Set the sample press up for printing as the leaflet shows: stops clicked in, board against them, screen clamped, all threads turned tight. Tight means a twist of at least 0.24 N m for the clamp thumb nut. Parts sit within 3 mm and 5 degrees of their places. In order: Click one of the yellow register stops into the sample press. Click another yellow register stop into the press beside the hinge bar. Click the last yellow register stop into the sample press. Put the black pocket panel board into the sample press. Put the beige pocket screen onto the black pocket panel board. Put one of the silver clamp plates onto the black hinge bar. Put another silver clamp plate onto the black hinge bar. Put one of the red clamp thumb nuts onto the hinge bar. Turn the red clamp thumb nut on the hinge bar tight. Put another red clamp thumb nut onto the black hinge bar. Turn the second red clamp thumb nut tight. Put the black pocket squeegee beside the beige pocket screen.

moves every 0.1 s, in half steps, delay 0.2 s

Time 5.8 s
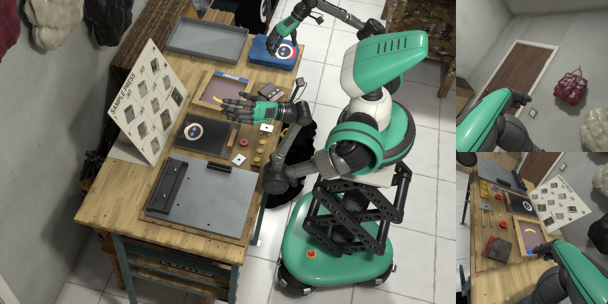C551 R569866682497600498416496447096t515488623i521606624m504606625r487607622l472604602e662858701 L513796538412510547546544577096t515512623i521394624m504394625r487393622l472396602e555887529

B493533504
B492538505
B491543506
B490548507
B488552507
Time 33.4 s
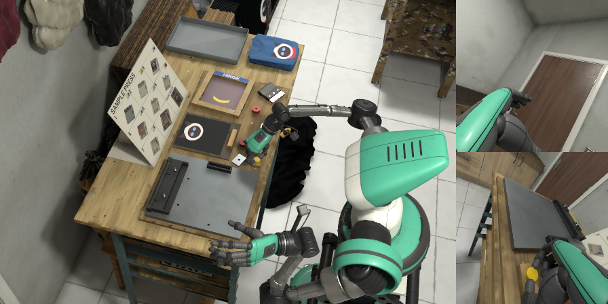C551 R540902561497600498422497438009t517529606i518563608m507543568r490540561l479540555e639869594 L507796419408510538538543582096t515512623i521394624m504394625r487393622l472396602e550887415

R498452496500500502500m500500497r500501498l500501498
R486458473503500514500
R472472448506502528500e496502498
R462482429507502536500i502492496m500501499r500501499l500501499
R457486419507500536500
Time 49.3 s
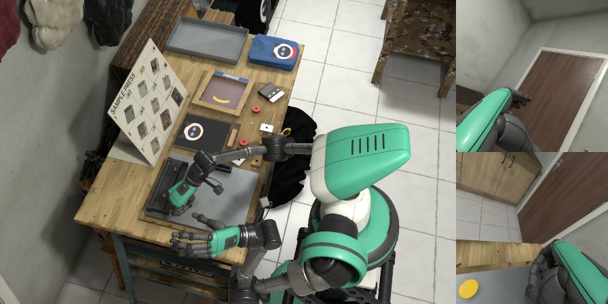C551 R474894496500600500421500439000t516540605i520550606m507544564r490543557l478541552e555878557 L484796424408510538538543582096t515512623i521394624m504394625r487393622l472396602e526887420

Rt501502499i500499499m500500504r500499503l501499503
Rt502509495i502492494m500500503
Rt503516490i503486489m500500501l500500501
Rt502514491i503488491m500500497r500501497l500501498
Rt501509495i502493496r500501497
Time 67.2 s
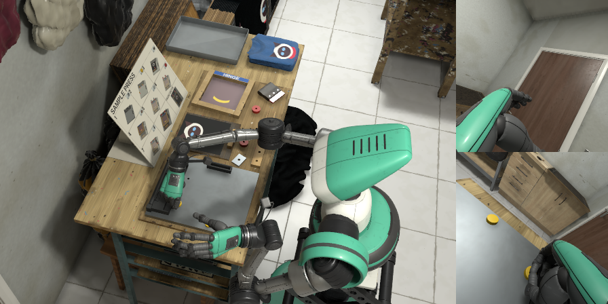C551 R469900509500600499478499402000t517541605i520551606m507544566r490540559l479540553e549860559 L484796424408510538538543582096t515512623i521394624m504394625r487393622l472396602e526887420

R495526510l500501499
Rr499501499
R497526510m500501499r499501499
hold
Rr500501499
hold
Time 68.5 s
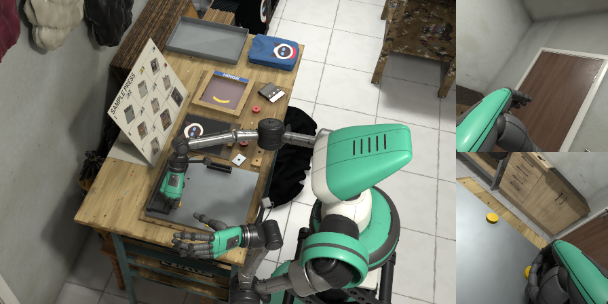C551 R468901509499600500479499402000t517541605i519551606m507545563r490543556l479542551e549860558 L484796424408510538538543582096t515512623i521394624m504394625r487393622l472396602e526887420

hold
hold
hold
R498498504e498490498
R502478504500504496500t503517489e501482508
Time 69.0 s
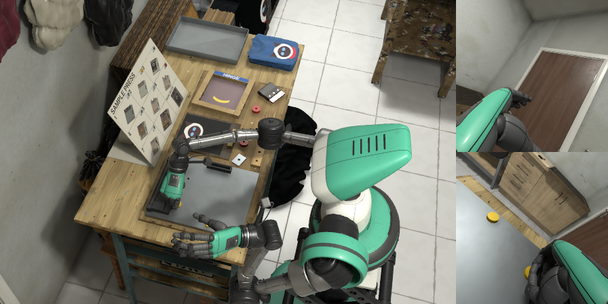C551 R468901509498600500479500402000t517541605i519551606m507545563r490543556l478542551e549860559 L484796424408510538538543582096t515512623i521394624m504394625r487393622l472396602e526887420

R517464517496506506500t502510495i502492494m500500502r500499502l500500501
R539462531495508518500t501496500i499508499m500498506r500499503l501497503
R558470548496512526500t500484501i498520501m500497508r500498508l501498507
R569480557494516531500t499482502m499499508r500498507
R575488564494518531500i498513501l500500504
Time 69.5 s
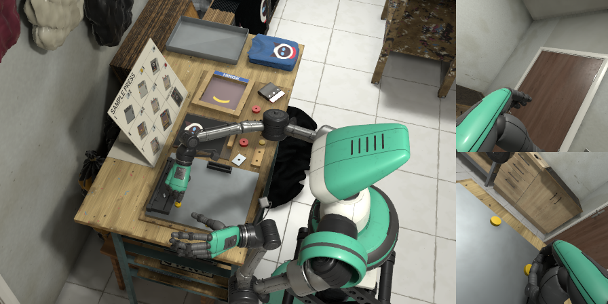C551 R473894514490600499474497404000t518540605i519554606m507544567r490542559l479540553e554859568 L483796424408510538538543582096t515512623i521394624m504394625r487393622l472396602e526887420

R580490568496518528500t499494500m500501504r500500502l500500502
R584488572496518522500t500498499r500500502
R584488572497518516500t500500499i500499500l500500501e628478564
R582490572499518510500i500499500
R580490574498520504500
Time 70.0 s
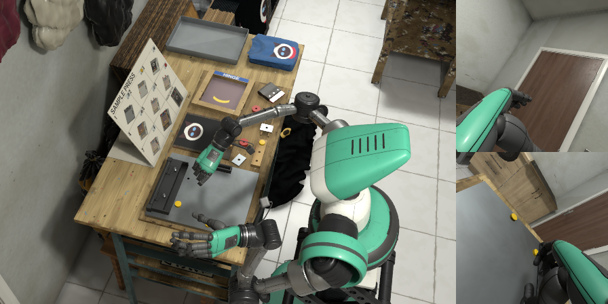C551 R493891532465594501460486410020t516523606i517571607m506544574r490540566l479539559e585862594 L483796424408510538538543582096t515512623i521394624m504394625r487393622l472396602e526887420

R580492574500520500500
R578494574500520498500
R578494576500520496500
R578494576499520492500
R578494576497520486500
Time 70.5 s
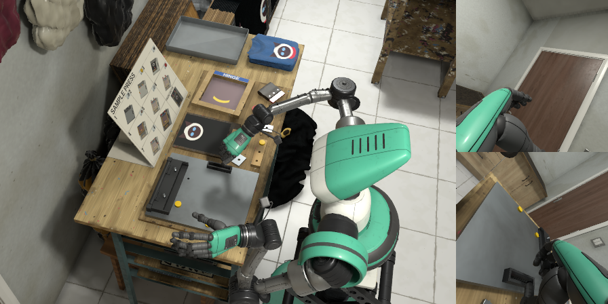C551 R514888552462592508444484418019t516523606i517570607m506544575r490540566l479539560e617851603 L483796424408510538538543582096t515512623i521394624m504394625r487393622l472396602e526887420

R576498576492520479500
R572498576488520473500e566466475
R568498575486520471500
R564502571483516469500
R557508564484514471500
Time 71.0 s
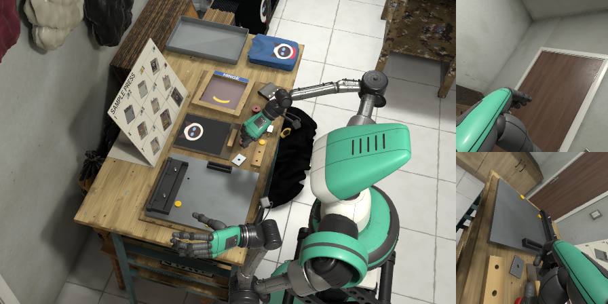C551 R535887571479597508428490431019t516523606i517570607m506544575r490540566l479539560e642836598 L483796424408510538538543582096t515512623i521394624m504394625r487393622l472396602e526887420

R540524545488510479500
R520538524493506487500
R507530509
hold
hold
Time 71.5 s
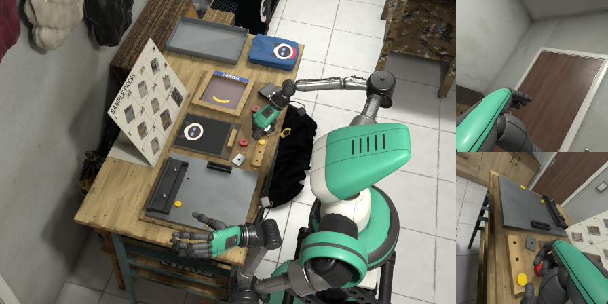C551 R547892582497600498421496439019t516523606i517570607m506544575r490540566l479539560e648833594 L484796424408510538538543582096t515512623i521394624m504394625r487393622l472396602e526887420

hold
hold
R498524498500498500500
R496548498
R496550498
R498536500500498500500t500502500i500497500
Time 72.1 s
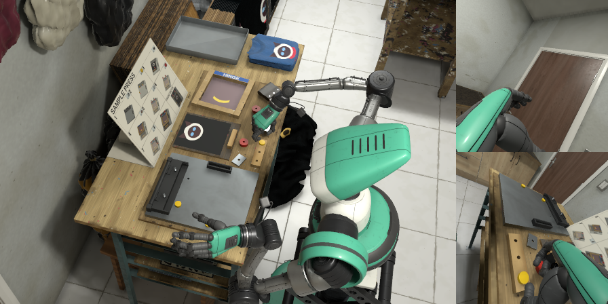C551 R547895582497600498421497439019t516523606i517570607m506544575r490540566l479539560e647834595 L483796424408510538538543582096t515512623i521394624m504394625r487393622l472396602e526887420

R500520500t501505500i501495500
hold
Ri501495501
R500504500i500495501
Rt501502501
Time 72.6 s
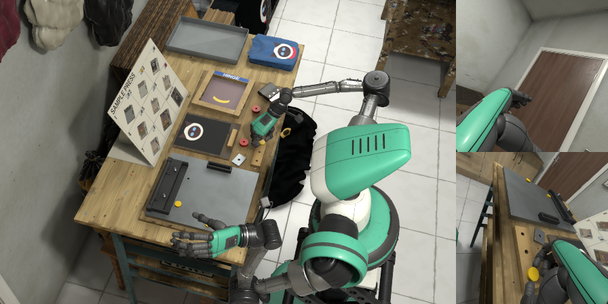C551 R546903582498600498422497438014t517526606i518566607m506544575r490540566l479539560e645835596 L484796424408510538538543582096t515512623i521394624m504394625r487393622l472396602e526887420

Rt500499500i500499499
Rt500502499i500498498m500500498r500500498l500500499
Rt501505498i501495497m500500497r500500497l501500497
Rm500500497
Rt501505499i501493498m500500497r500500497l501501497
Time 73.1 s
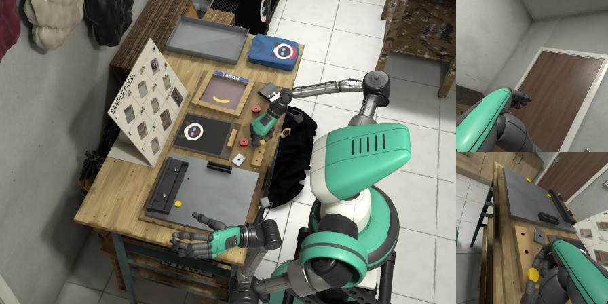C551 R546903582498600498422497438010t517528605i518563607m507544573r490540565l479539559e645835596 L483796424408510538538543582096t515512623i521394624m504394625r487393622l472396602e526887420

Rm500500497r500500497
R500494498m500500497r500500497l500500498
R500484500m500500497r500500497l500500498
R500476500
R500472500m500500497r500501497l500501498
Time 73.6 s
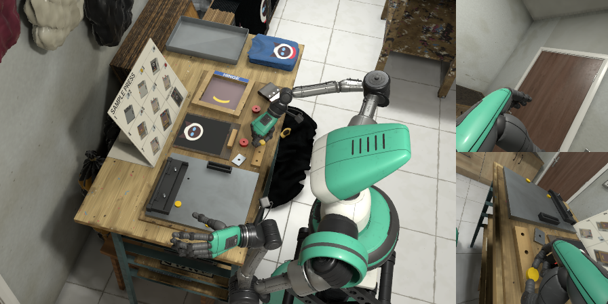C551 R546902582498600498422497438009t518529606i518564608m507544568r490540561l479540555e645835596 L483796424408510538538543582096t515512623i521394624m504394625r487393622l472396602e526887420

R500466500
R500456500t499505498m500500497l500501498
R500440500r499501498
R500422500
R500408500t500505497m500501499l500501499
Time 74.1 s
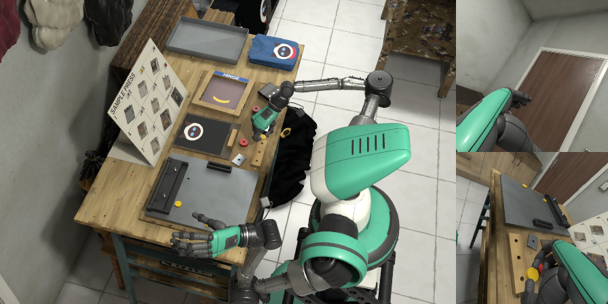C551 R546894582497600498422497438009t518529606i518564608m507544565r490541558l479541552e646834595 L483796424408510538538543582096t515512623i521394624m504394625r487393622l472396602e526887420

R498402500
R498402500
R498406500
R500424500498502500500
R500446500
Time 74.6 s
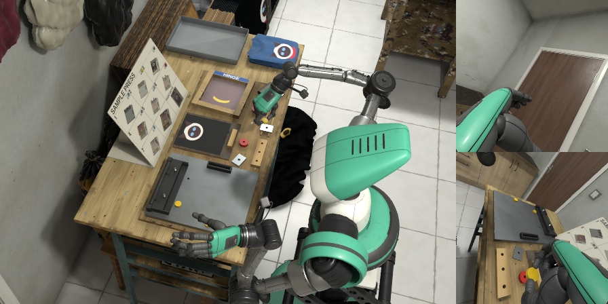C551 R546868582497600498422497438010t517530606i518564608m507545563r490542556l478542551e646834595 L483796424408510538538543582096t515512623i521394624m504394625r487393622l472396602e526887420

R500472500
hold
R500500502
hold
R500500500
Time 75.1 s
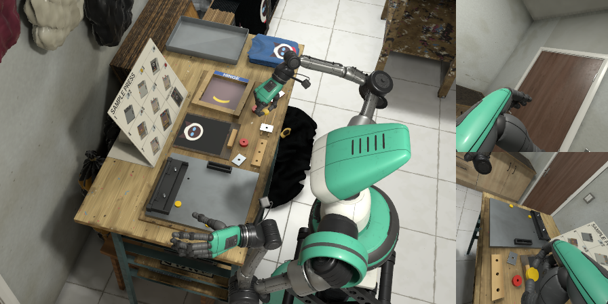C551 R546858582497600498421496438010t517530606i518564608m507545563r490542556l478542551e644835596 L483796424408510538538543582096t515512623i521394624m504394625r487393622l472396602e526887420

R498500500
R492500501500498500500
R484500501500496500500e475516512
R476500502500494500500e463524517
R468500505502492500500
R458500503502492500500
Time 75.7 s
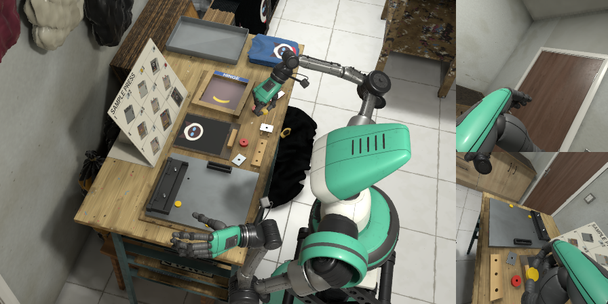C551 R544859583497600497422496437010t517530606i518564608m507545563r490542556l478542551e642836598 L483796424408510538538543582096t515512623i521394624m504394625r487393622l472396602e526887420

R448502500500490500500
R438502497500486500500
R425504490500484500500e405526514
R414506481500482500500e400514506
R407506469502478500500e393502496
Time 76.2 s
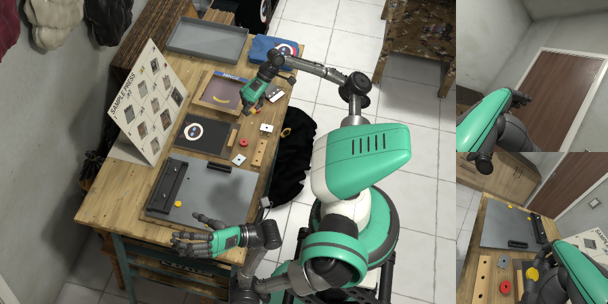C551 R532859583498600497428496430010t517530606i518564608m507545563r490542556l478542551e625844603 L483796424408510538538543582096t515512623i521394624m504394625r487393622l472396602e526887420

R402506458502476500500e387498487
R397504446502476502500e388490477
R401506436502474502500e389486467
R406502427500474502500e396480458
R413500421500476502500e400480450
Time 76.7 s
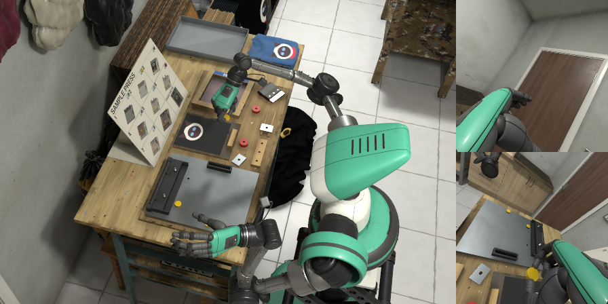C551 R507861574499600497444497417010t517530606i518564608m507545563r490542556l478542551e595844600 L483796424408510538538543582096t515512623i521394624m504394625r487393622l472396602e526887420

R423498418502478502500t499504497i502492496r500501500e411480445
R433496419500478502500e421478442
R444494422500480502500e431478441
R454494429500482502500e443482444
R463492437500486502500e452484448
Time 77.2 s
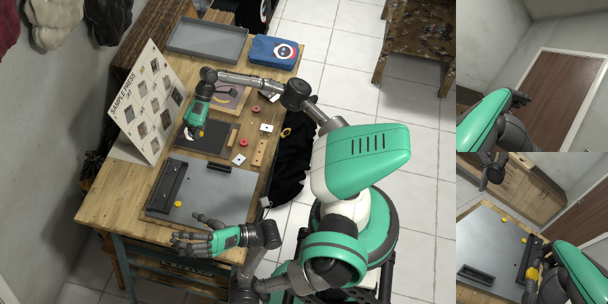C551 R485861554500600497464497407010t517530606i518564608m507545563r490542556l478542551e569839587 L483796424408510538538543582096t515512623i521394624m504394625r487393622l472396602e526887420

R472492448500488502500e462486455
R481492459500490502500e477488466
R488496473500494502500
R493496485
R497498492
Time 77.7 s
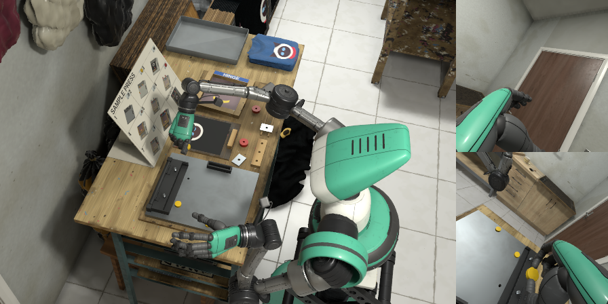C551 R476859538500600497477497403010t517530606i518564608m507545563r490543556l478542551e557834573 L483796424408510538538543582096t515512623i521394624m504394625r487393622l472396602e526887420

hold
R500498500
hold
R500502500
R502526500
R502554500500498500500
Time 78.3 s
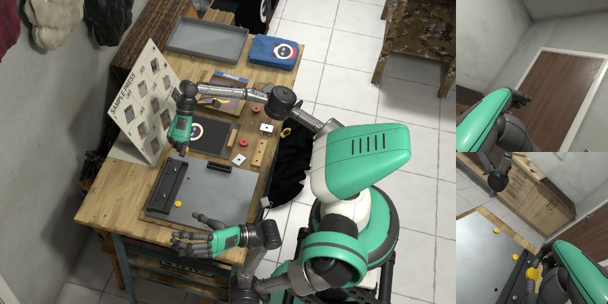C551 R475859536499600497478496403010t517530606i518564608m507545563r490543556l478542551e556834572 L483796424408510538538543582096t515512623i521394624m504394625r487393622l472396602e526887420

R502580502
R500592502e505540516
R500600502e507540513
R502598500e507540511
R502584498
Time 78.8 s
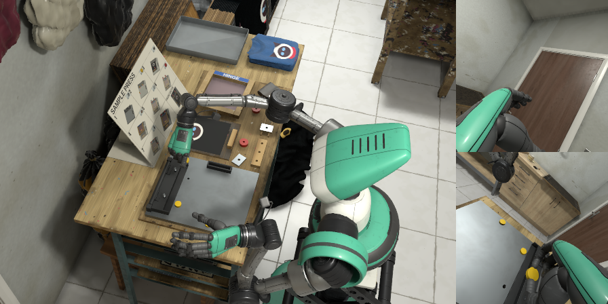C551 R475877536499600497478497402010t517530606i518564608m507545563r490543556l478542551e557842575 L483796424408510538538543582096t515512623i521394624m504394625r487393622l472396602e526887420

R502568500
R500538500
R500514500
R500500500
hold
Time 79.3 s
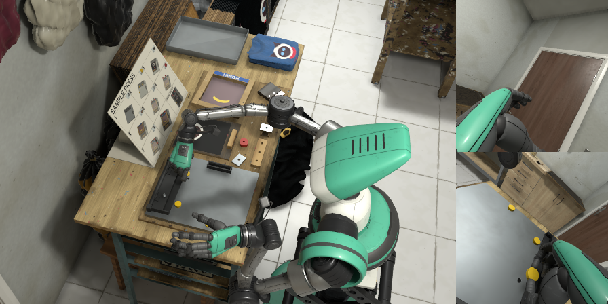C551 R475894536499600497478497402010t517530606i518564608m507545563r490543556l478542551e559850576 L483796424408510538538543582096t515512623i521394624m504394625r487393622l472396602e526887420

R502500500
R506510504
R511522507
R509522507
R504514504
R502508500
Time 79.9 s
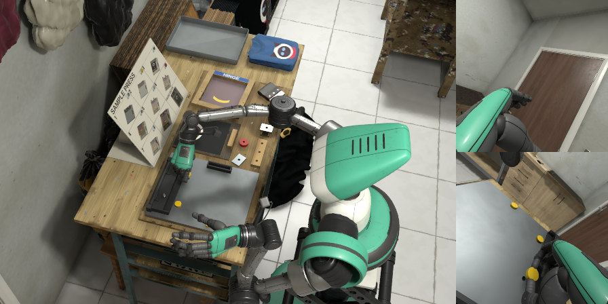C551 R476898537499600497478497403010t517530606i518564608m507545563r490543556l478542551e560851577 L483796424408510538538543582096t515512623i521394624m504394625r487393622l472396602e526887420

R502508498
R500508500
R500508502
R500506500
hold
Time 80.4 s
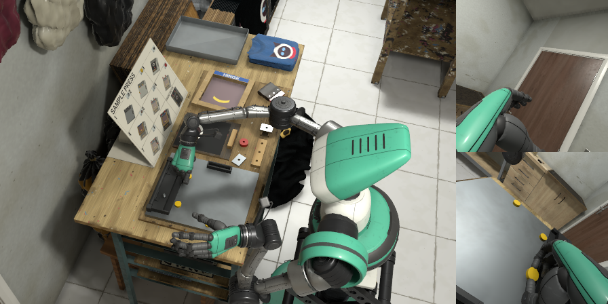C551 R476900537499600497478497403010t517530606i518564608m507545563r490543556l478542551e560853578 L483796424408510538538543582096t515512623i521394624m504394625r487393622l472396602e526887420

hold
R502504500t501504498
R502508500
R500512500
R500514500
R502514500
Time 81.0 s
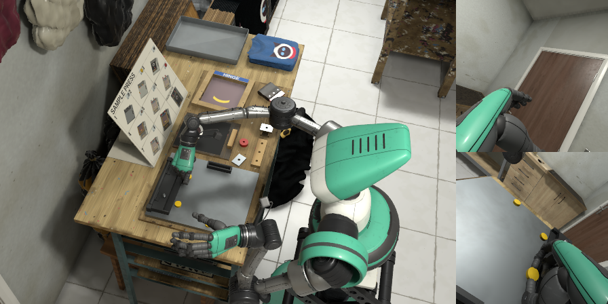C551 R477901537499600497478496403010t517530606i518564608m507545563r490543556l478542551e560853578 L483796424408510538538543582096t515512623i521394624m504394625r487393622l472396602e526887420

hold
hold
Rt500503499i500494498
R500506500t500501500i500498500
R500502500t500499500i500501500
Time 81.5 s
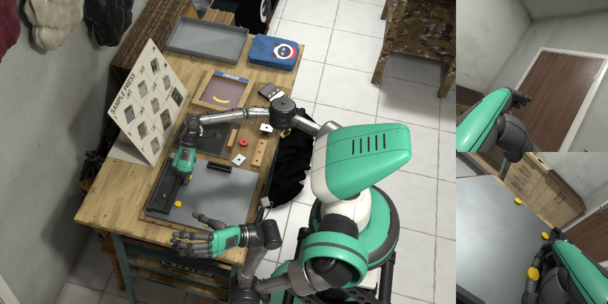C551 R476902537498600497478496403010t517530606i518564608m507545563r490543556l478542551e560854578 L484796424408510538538543582096t515512623i521394624m504394625r487393622l472396602e526887420

R500500500t500498500
Rt500497501i500502500
Rt500497501i500503500
R500496500t499494501i499506500m500500502r500499501l500499501
R500484500i499506500m500499505r500497503l500500503
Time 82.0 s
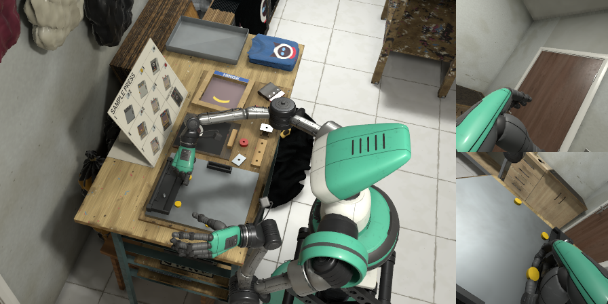C551 R477902537499600497478497402012t517528606i518566608m507545563r490543556l478542551e560854578 L483796424408510538538543582096t515512623i521394624m504394625r487393622l472396602e526887420

R500472500t500496500m500500506r500498506l500499504
R498468502502500500500m500500506l501498506
R498470506504500498500t501504500i500497500m500499507r500500507l501497506e494476496
R498478506504500498500t501505500i500495500
R498488504504500498500i500495500
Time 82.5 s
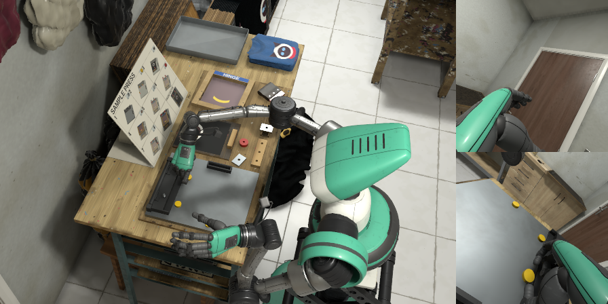C551 R476897537499600497478497402022t516521607i517572608m507544569r490540561l478541555e560852578 L483796424408510538538543582096t515512623i521394624m504394625r487393622l472396602e526887420

R498496502t500503500i500495500
Ri501495500
Ri501495500
Rt500502500i500495500
Rt500503499i500495500
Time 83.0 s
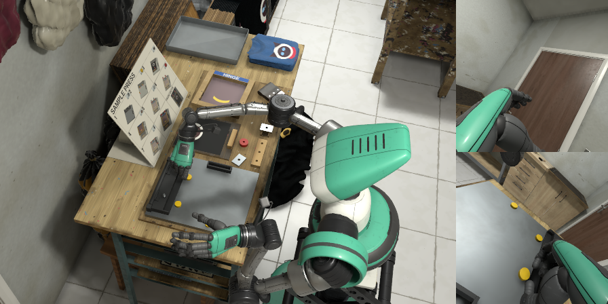C551 R476895539501600500478500402012t517527607i517565608m507543574r490540566l479539560e559849577 L483796424408510538538543582096t515512623i521394624m504394625r487393622l472396602e526887420

Rt500504499i500495500
Rt501504500i501495500
Rt501504500i501495500
Ri500495500
Rt500503500i501495500
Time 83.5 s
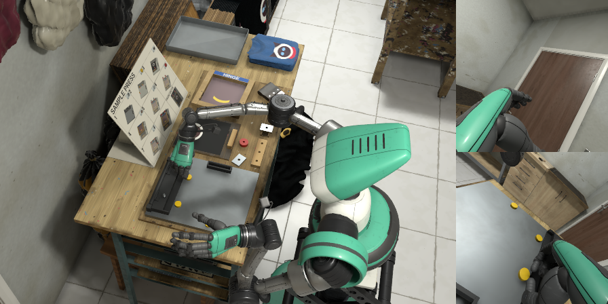C551 R476894539501600500478500402004t517532606i518557608m507543574r490540566l479539560e559849577 L483796424408510538538543582096t515512623i521394624m504394625r487393622l472396602e526887420

Rt499503500
Rt499504500i500498499
R500502500t500504500
R500516498t500504500
R502532498t500505500
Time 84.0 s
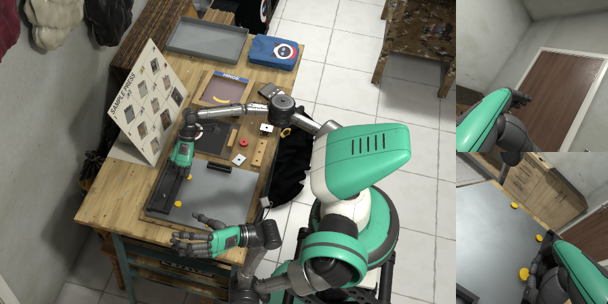C551 R476894538501600500478500402000t517537607i520551608m507543574r490540566l479539560e559849577 L483796424408510538538543582096t515512623i521394624m504394625r487393622l472396602e526887420

R502532500t500501499i500498499
R500524504t501502498i501497498m500500498r500501498l500501498
R498520504m500500497r500500497
R498524506t502509495i502492496m500500497r500500497l501500497
R499526508502500500500t502515491i502486492m500500497r500500497l501501498
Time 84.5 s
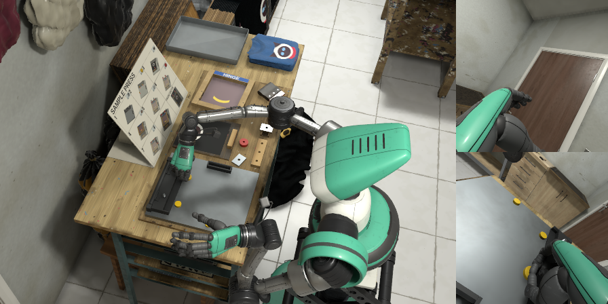C551 R476900538500600499478499402000t517539606i519551607m507543574r490540566l479539559e559852577 L483796424408510538538543582096t515512623i521394624m504394625r487393622l472396602e526887420

R497526510t503518489i504484489m500500497r500500497l501501498
R499526512m500500497r500500497l500500498
Rm500500497r500500497l500500498
R501522512m500500497
Rm500500497r500501497l500501498
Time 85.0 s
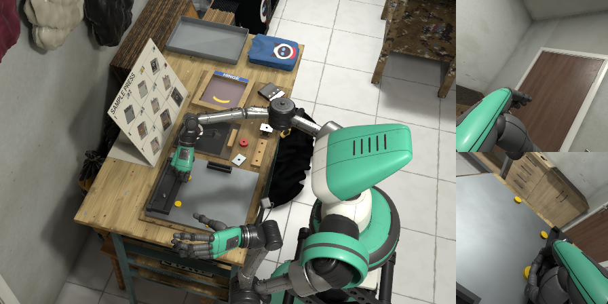C551 R475901538498600500479500402000t518540605i520550606m507543569r490540561l479541554e559853576 L484796423408510538538543582096t515512623i521394624m504394625r487393622l472396602e526887420

R501520512m500500497
Rl500501498
R501516510m500501498r500501499
R500504506l500500499
R500488502r499501499
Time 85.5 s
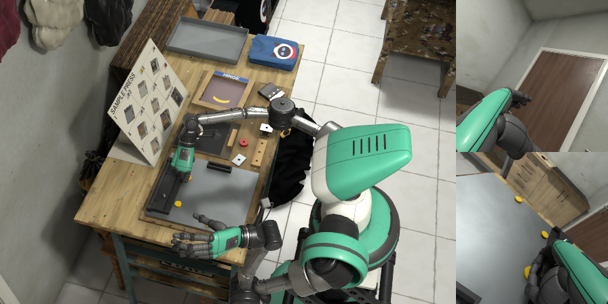C551 R476901538499600500479500402000t518540605i520550606m507543564r490541557l479542552e559853576 L484796423408510538538543582096t515512623i521394624m504394625r487393622l472396602e526887420

R500468500m500501499r499501499
R500452498t503518488i504484488
R502454496
R502462498t502516489i503485489m500500499r500501499l500500499e500478500
R500478500t502511493i503490493m500501497r500501498l499501498
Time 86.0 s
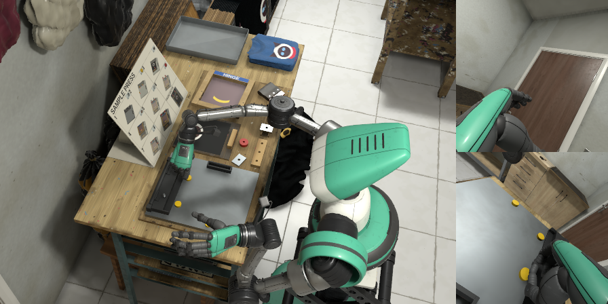C551 R476896538500600500478500402000t518541606i519550607m507545563r490542556l478542551e559850577 L483796424408510538538543582096t515512623i521394624m504394625r487393622l472396602e526887420

Rt501506496i501494496r500501498
Rt501501498i501499499m500501497r500501498l500501498
Rt500500499i501500500m500499502r500500501l501499501
Rt500500499i500501500m500499503l500499501
Rt500497504i499504504m499498507l500499501
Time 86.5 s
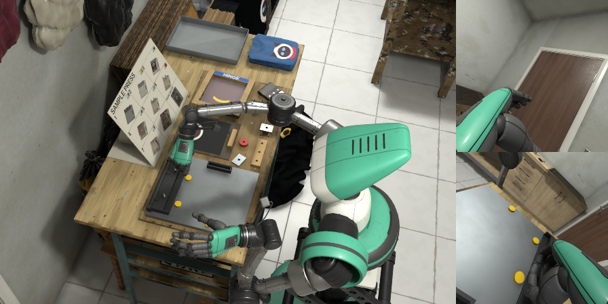C551 R476890538500600500478500402000t518540606i519550607m507546560r490543554l477543549e559848576 L483796424408510538538543582096t515512623i521394624m504394625r487393622l472396602e526887420

Rt499483514i498523517m499498525r500499502l500499501
Rt498465519i500543519m498521553r500499504l501499503
Rt497459513i504545510m499548556r500499506l502498506
Rt499468504i506531499m501562535r500499505l502497506
Rt500483499l501498506
